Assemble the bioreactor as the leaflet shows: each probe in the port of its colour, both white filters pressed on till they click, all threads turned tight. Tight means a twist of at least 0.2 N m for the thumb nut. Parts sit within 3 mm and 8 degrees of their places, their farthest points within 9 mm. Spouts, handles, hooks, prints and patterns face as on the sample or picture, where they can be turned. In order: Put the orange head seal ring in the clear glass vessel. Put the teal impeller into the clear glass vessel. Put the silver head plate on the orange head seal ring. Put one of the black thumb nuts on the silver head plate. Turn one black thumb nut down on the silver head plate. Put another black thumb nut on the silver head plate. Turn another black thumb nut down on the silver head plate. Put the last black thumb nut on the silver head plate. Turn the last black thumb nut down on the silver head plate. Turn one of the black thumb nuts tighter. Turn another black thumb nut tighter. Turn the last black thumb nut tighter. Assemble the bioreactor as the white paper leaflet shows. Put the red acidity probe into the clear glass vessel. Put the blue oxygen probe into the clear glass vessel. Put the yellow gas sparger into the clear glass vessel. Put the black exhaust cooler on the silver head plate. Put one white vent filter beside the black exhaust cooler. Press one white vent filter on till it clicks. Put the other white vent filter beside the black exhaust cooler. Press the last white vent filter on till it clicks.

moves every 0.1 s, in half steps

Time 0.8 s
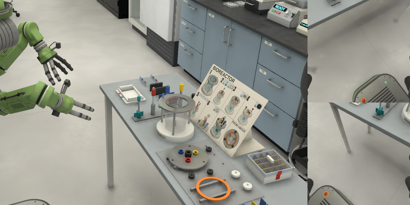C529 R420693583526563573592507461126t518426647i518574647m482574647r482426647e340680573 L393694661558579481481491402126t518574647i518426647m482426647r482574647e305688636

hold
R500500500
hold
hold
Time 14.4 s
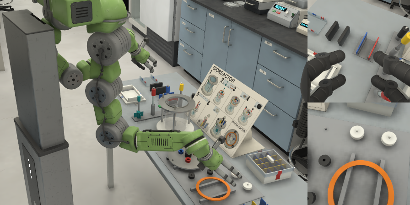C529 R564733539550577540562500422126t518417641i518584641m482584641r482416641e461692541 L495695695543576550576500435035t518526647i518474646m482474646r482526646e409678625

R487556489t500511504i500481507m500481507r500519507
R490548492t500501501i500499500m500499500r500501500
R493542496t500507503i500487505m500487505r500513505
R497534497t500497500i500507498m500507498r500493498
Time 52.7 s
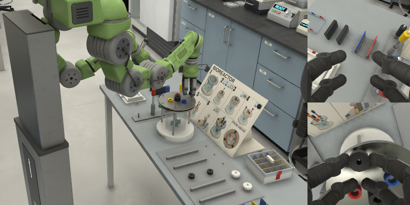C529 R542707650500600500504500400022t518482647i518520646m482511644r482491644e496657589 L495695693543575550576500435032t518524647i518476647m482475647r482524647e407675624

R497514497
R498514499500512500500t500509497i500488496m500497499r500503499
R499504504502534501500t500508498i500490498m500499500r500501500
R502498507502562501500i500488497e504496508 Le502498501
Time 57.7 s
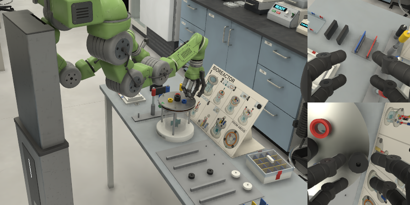C529 R548708647500600499571500570031t518477646i518524647m482523646r482477646e499652588 L495695693543575550576500435032t518524647i518476647m482475647r482524647e407676624

R506498508500384500500
R501498509500386500500
R499498510500386500500
R499500510500384500500
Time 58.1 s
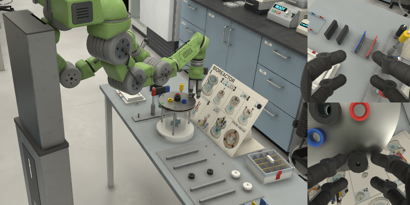C529 R549708650500600500496500600031t518477646i518523647m482524647r482477646e500654590 L495695693543575550576500435032t518524647i518476647m482475647r482524647e407676624

R494498511500384500500
R492498510502384501500
R489500507502386501500
R490498505500386500500
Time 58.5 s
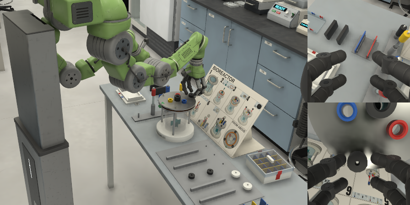C529 R548708652500600500422500563031t518477646i518523647m482524647r482477646e500655591 L495695693543575550576500435032t518524647i518476647m482475647r482524647e407676624

R489496502500384500500
R485498499500384500500
R484500497500386500500
R487500495500386500500
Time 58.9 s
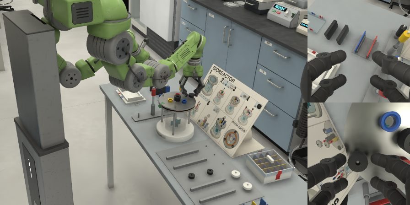C529 R545708653500600500401500484031t518477646i518523647m482524647r482477646e499658592 L495695693543576550576500435032t518524647i518476647m482475647r482524647e407676624

R487498494500384500500
R489498490500384500500
R489498488500384500500
R492500487500384500500
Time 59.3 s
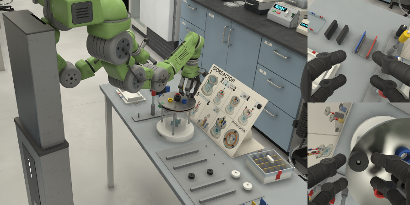C529 R543708651500600500446500416031t518477646i518523647m482524647r482477646e498661590 L495695693543576550576500435032t518524647i518476647m482475647r482524647e407676624

R491500489500398500500
R489502488499422502500
R492502491499452502500
R495500496500478500500
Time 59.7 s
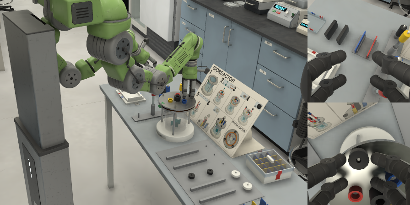C529 R541709649499600500502500400031t518477646i518523647m482524647r482477646e497664589 L495695693543575550576500435032t518524647i518476647m482475647r482524647e407676624

R499498497
hold
hold
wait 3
R499498496
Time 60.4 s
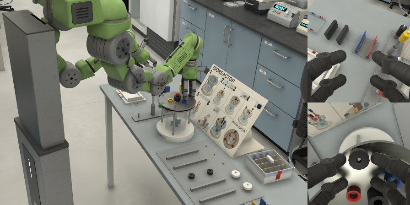C529 R541709649500600500504500400031t518477646i518523647m482524647r482477646e497664589 L495695693543575550576500435032t518524647i518476647m482475647r482524647e407676624

hold
hold
hold
R498498499502502501500t500504500i500495500m500494500r500504500
R498498499502506501500
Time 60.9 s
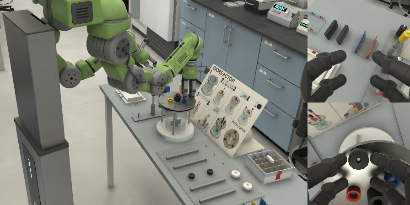C529 R541709649499600500503500400027t518479646i518521647m482521647r482478646e497664589 L495695693543575550576500435032t518524647i518476647m482475647r482524647e407676624

R498498499500514500500t500504500i500495500m500494500r500504500
R497498501500526500500t500500501i500500499m500496500r500504501
R498498506500548500500i500499500m500499500r500501501
R501500509500572500500t500506498i500491497m500492497r500506498
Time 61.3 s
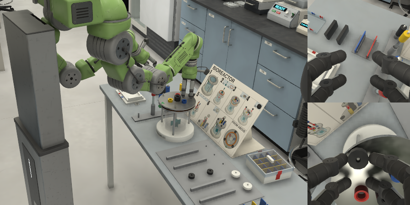C529 R541709650499600500476500403025t518479647i518520647m482517647r482482647e497663589 L495695693543575550576500435032t518524647i518476647m482475647r482524647e407676624

R504500512500596500500t500511496i500483495m500485494r500513495
R509498511500612500500t500516494i500478492m500480492r500519492
R511498510501618498500m500486494r500514494
R514498507501620498500i500479492
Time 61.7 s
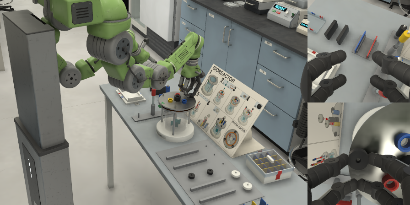C529 R544709653500600500414500450021t518481647i518518646m482504642r482492643e498659591 L495695693543576550576500435032t518524647i518476647m482475647r482524647e407676624

R516498503500622500500
R517498500500622500500
R516498495500620500500
R515498493501620498500
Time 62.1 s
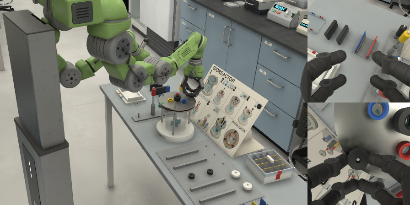C529 R548709654500600500406500535021t518481647i518518646m482504642r482492643e500654592 L495695693543576550576500435032t518524647i518476647m482475647r482524647e407676624

R515498488501620498500
R512498485500620500500
R508498482500622500500
R505498480500622500500
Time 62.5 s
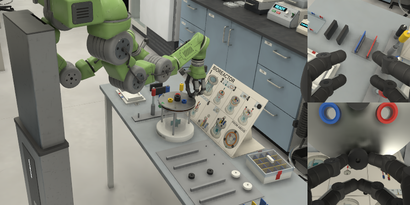C529 R550709651500600500467500595020t518481647i518518646m482504642r482492643e501651591 L495695693543576550576500435032t518524647i518476647m482475647r482524647e407676624

R501498479500620500500
R496498480500620500500
R492498480500620500500
R489498482500622500500t501514495i500480492m500493497r500507497
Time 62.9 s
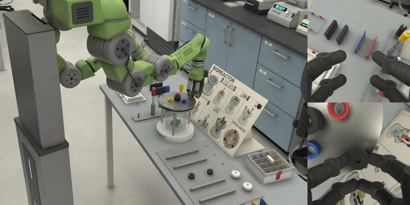C529 R550709647500600500552500586020t518481647i518518646m482504642r482492643e500648588 L495695693543576550576500435032t518524647i518476647m482475647r482524647e407676624

R484498484500622500500
R483498488500620500500
R480498491500620500500t500513495m500494497
R479498495500620500500i500482493m500495498r500506498
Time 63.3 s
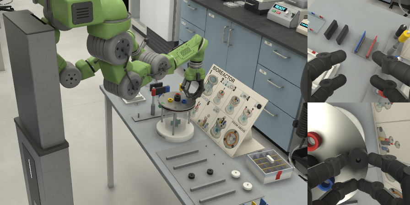C529 R547709645500600500599500514021t518482647i518518647m482504642r482492643e498645585 L495695693543575550576500435032t518524647i518476647m482475647r482524647e407676624

R479498499500620500500t500512496m500496498r500505498
R480498504500620500500t500511496i500483493r500504498
R481498506500622500500i500483494m500497499
R484498509500616500500t500510496i500484494r500503499
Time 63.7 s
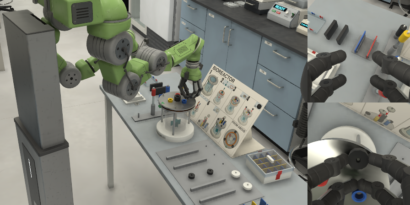C529 R543709646500600500574500433021t518481647i518518647m482505643r482492643e495641585 L495695693543575550576500435032t518524647i518476647m482475647r482524647e407676624

R489498509500594500500
R493498508500566500500m500497499
R495498502500536500500
hold
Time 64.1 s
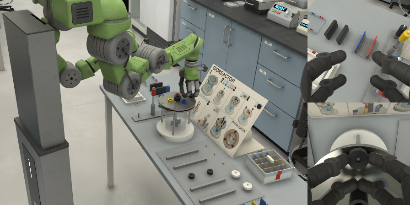C529 R542709647500600500541500409021t518481647i518518647m482505643r482492643e495639586 L495695693543575550576500435032t518524647i518476647m482475647r482524647e407676624

R498498499
hold
Rt500511496i500483493m500496498r500505498
Rt500508497i500487495m500497498r500504498
R501498498500496500500t500503499i500495499m500499500r500501500e502510501 Le502498501
R501498498500490500500t500499500i500501500m500501500r500499500e504514501
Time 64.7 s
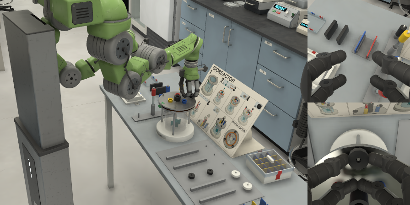C529 R542709647500600500542500409022t518481647i518519647m482505643r482492643e495640586 L495695693543576550576500435032t518524647i518476647m482475647r482524647e407676624

R505496498502474501500t500499500i500501500m500501500r500498500
R510496497502452501500t500498500i500502500m500502500r500498500
R510496495500422500500t500497500i500502500m500503500r500497500
R509498493500398500500t500495500i500504500m500508501r500492501
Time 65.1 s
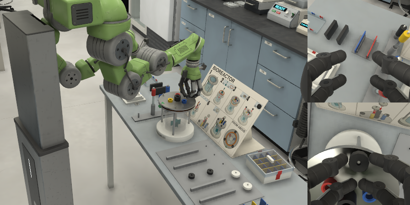C529 R544709647499600500571500429027t518479647i518521647m482507643r482489644e496642586 L495695693543575550576500435032t518524647i518476647m482475647r482524647e407676624

R509498493500388500500t500498500i500502500m500513503r500490502
R509500493500386500500m500513503r500491503
R512498496500384500500m500510502r500494502
R511498498500384500500r500496501
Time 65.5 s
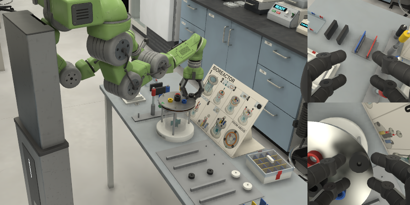C529 R546709646500600499600500504031t518476647i518524647m482520646r482479646e497645586 L495695693543575550576500435032t518524647i518476647m482475647r482524647e407676624

R510498501502384501500
R509500503500386500500
R509498505500386500500
R506498508500384500500
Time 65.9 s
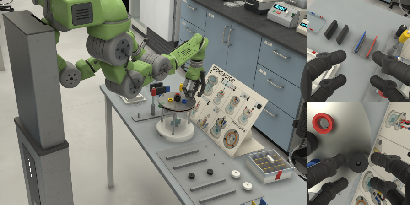C529 R548708647500600499564500577031t518476647i518524647m482523646r482477646e499647588 L495695693543575550576500435032t518524647i518476647m482475647r482524647e407676624

R503500510500384500500m500501501
R501498511500384500500
R499498510500384500500
R497498509500384500500
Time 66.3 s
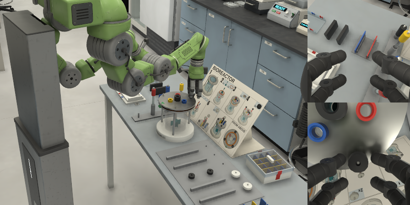C529 R549708650501600500484500599031t518476647i518524647m482524647r482477646e500650590 L495695693543575550576500435032t518524647i518476647m482475647r482524647e407676624

R493500508500386500500
R491498508502386501500
R489498507500384500500
R488498504500384500500
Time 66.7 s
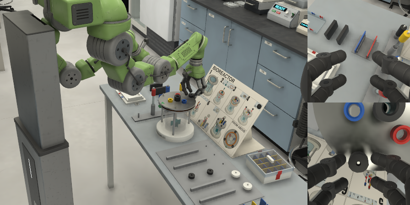C529 R548709652501600500416500554031t518476647i518524647m482524647r482477646e500652591 L495695693543575550576500435032t518524647i518476647m482475647r482524647e407676624

R487498502500386500500
R485500499500386500500
R486500497500384500500
R487500494500384500500
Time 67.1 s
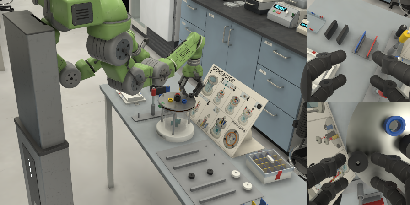C529 R545709653500600501404500473031t518476647i518524647m482524647r482477646e499655591 L495695693543576550576500435032t518524647i518476647m482475647r482524647e407676624

R489498490500386500500
R489498490500386500500
R491498489500384500500
R490500486499388502500
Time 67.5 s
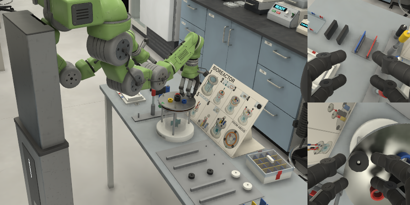C529 R543709651500600501455500411031t518476647i518524647m482524647r482477646e497659590 L495695693543575550576500435032t518524647i518476647m482475647r482524647e407676624

R492500487500410500500
R491502490500436500500
R494502494500466500500
R497498497500488500500
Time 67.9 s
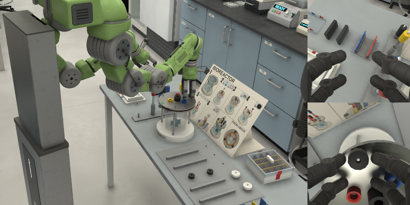C529 R541709649500600500504500400031t518476647i518524647m482524647r482477646e496662588 L495695693543575550576500435032t518524647i518476647m482475647r482524647e407676624

R499498497
hold
Rt500503500i500496500m500496500r500502500
R498498499500502500500t500506500i500494500m500494500r500505500
R498498499500506500500i500494500m500494500
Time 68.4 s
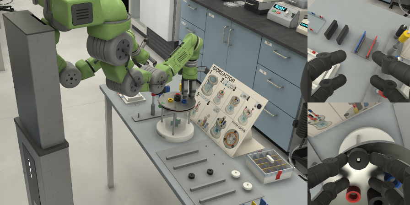C529 R541709649500600500503500400024t518480647i518520647m482520647r482480646e496662588 L495695693543575550576500435032t518524647i518476647m482475647r482524647e407676624

R498498499500514500500t500505499i500495499m500495499r500505500
R499498502500526500500i500494498m500496498r500503499
R501500504500550500500t500509497i500487495m500489496r500509497
R501498509500572500500t500514494i500480492m500483493r500516493
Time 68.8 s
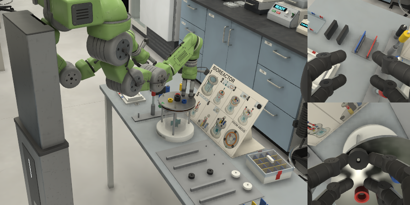C529 R542709650499600500476500403021t518481647i518519647m482511644r482487645e497661589 L495695693543575550576500435032t518524647i518476647m482475647r482524647e407676624

R505498510500596500500t500515494i500479491m500484493r500515493
R509498511501612498500t500516494i500478492r500511496
R511498510501618498500i500478491m500493497
R512498508501620498500t501515494
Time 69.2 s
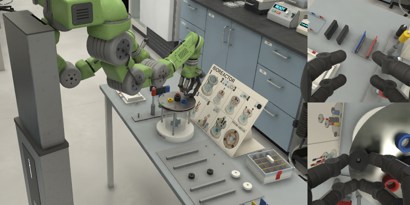C529 R544709653500600500414500450020t518482647i518518647m482505642r482493642e498656591 L495695693543576550576500435032t518524647i518476647m482475647r482524647e407676624

R516498503500622500500
R517498500500622500500i500479492m500493497r500506497
R516498495500620500500t500514495i500480493m500494498
R515498493501620498500i500481493m500495498r500505498e511486499
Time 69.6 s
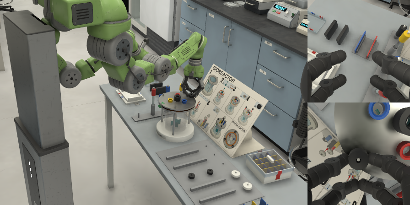C529 R548709654500600500406500535021t518482647i518518647m482506642r482494643e500651592 L495695693543576550576500435032t518524647i518476647m482475647r482524647e407676624

R513498487501622498500t500513495r500504498e509492499
R512498485500620500500i500482493m500496498r500503498
R508498484500620500500t500512496i500484494m500497499r500502499
R505498480500620500500t500511496m500498499r500502499
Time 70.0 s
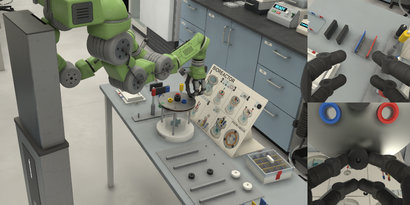C529 R550709651500600500467500594021t518482647i518518647m482506643r482493643e501648591 L495695693543576550576500435032t518524647i518476647m482475647r482524647e407675624

R501498479500622500500
R496498480500622500500
R492498480500620500500i500485494r500502499
R489498482500620500500e491504489
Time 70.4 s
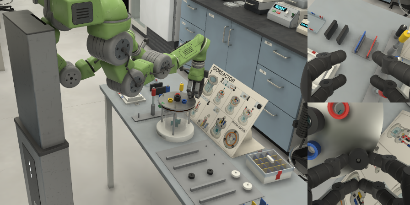C529 R550709647500600500552500586021t518482647i518519647m482506643r482493643e500646588 L495695693543576550576500435032t518524647i518476647m482475647r482524647e407675624

R486498485498620499500e491510490
R483498488498622499500e490510492
R482498492500620500500t501512496i500483494m500497499r500503499e490500492 Le502500501
R480498495500620500500e489502494
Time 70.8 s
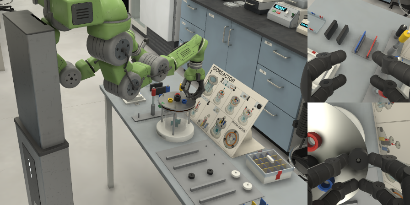C529 R547709645500600500599500515021t518482647i518519647m482506643r482492643e498647586 L495695693543575550576500435032t518524647i518476647m482475647r482524647e407676624

R479498499500622500500e491502497
R480500504500622500500e492502499
R483498507500620500500t500510496i500484494m500498499r500502499e494496504 Le502500501
R484498509500616500500i500486495m500499500r500501500e496492505 Le502504501
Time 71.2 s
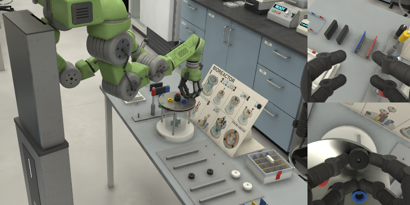C529 R543709646499600500575500433021t518482647i518519647m482506643r482492643e496648585 L495695693543575550576500435032t518524647i518476647m482475647r482524647e407676624

R489500509500594500500t500509497i500487496m500501500r500499500e498498506
R494500506500566500500e500502506
R497498503500536500500
Rm500499500r500501500
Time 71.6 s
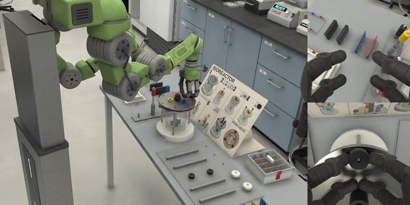C529 R542709648499600500541500409021t518482647i518519647m482507643r482491643e495647586 L495695693543575550576500435032t518524647i518476647m482475647r482524647e407677624

Rt500510496i500485494m500498499r500502499
Ri500484494r500503499
Rt500508497i500488496r500502499
Rt500503499i500496499m500499500r500501500
Rt500499500i500501500m500501500r500499500
Rt500499500i500501500m500502500r500498500
Rt500498500i500502500m500503500r500497500
Rt500498500i500502500m500503501r500496501
Rt500495500i500505500m500509502r500492502
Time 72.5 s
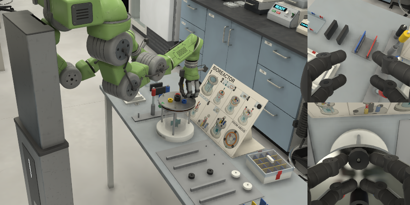C529 R542709648499600500541500409027t518479647i518522647m482509643r482489643e495647586 L495695693543575550576500435032t518524647i518476647m482475647r482524647e407677624

Rt500495500i500505500m500514503r500488503
Rm500513502r500488502
Rm500510502
Ri500500499r500495501
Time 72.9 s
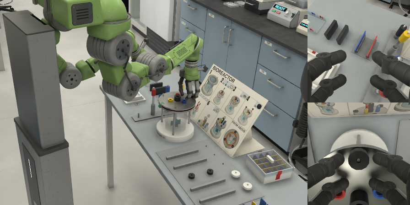C529 R542709648499600500541500409036t518474647i518526647m482522646r482477646e495647586 L495695693543575550576500435032t518524647i518476647m482475647r482524647e407677624

Rm500503501
hold
Rm500501500r500499500
R499496497
R499482497m500501500
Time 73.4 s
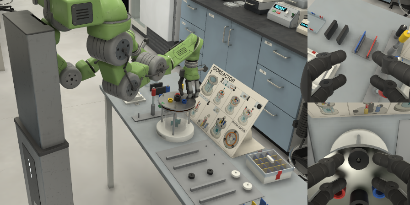C529 R542709647499600500541500409036t518474647i518526646m482525646r482474646e495647586 L495695693543576550576500435032t518524647i518476647m482475647r482524647e407677624

R498468493500496500500
R495460477500480500500
R490462454500460500500
R486476425500436500500
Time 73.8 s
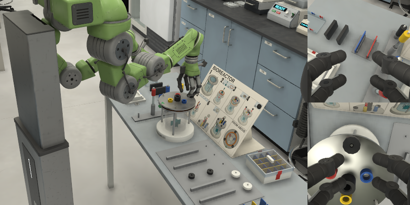C529 R541701641500600500559500419036t518474647i518526646m482526646r482474646e493646582 L495695693543576550576500435032t518524647i518476647m482475647r482524647e407677624

R482490405500418500500
R481500394499408502500e465542429 Le502498501
R482502392499404502500e465542431 Le502496501
R482504392499402502500e462538432 Le502496501
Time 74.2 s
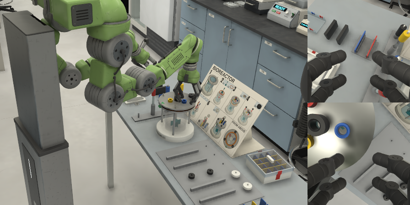C529 R537701620500600501596500473036t518474647i518526646m482526646r482474646e486654567 L495695693543575550576500435032t518524647i518476647m482475647r482524647e407676624

R484506393497402501500
R490516395497402501500
R497526398497400501500
R503540399499400502500
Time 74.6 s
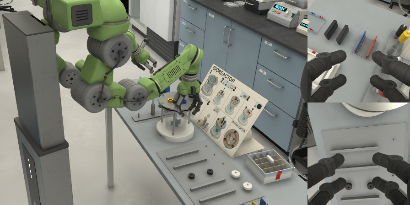C529 R536705598500600501590500543036t518474647i518526646m482526646r482474646e478661554 L495695693543575550576500435032t518524647i518476647m482475647r482524647e407676624

R508548403500402500500
R512550405498404499500
R513550407498406499500
R513550407498404499500
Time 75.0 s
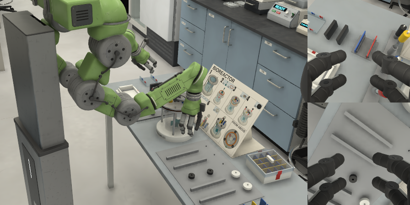C529 R539716579499600501542499591036t518474647i518526646m482526646r482474646e472672547 L495695693543576550576500435032t518524647i518476647m482475647r482524647e407676624

R510550408498404499500
R510548408498406499500
R510548415498412499500
R509550431498428499500
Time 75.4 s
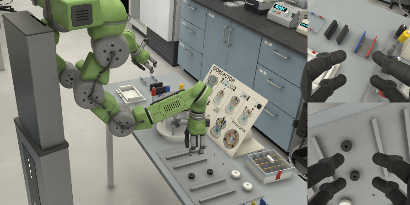C529 R541726560500600500478500597036t518474647i518526646m482526646r482474646e469681543 L495695693543575550576500435032t518524647i518476647m482475647r482524647e407676624

R506550451498448499500
R503542473498470499500
R499530489498488499500
R497516497500496500500
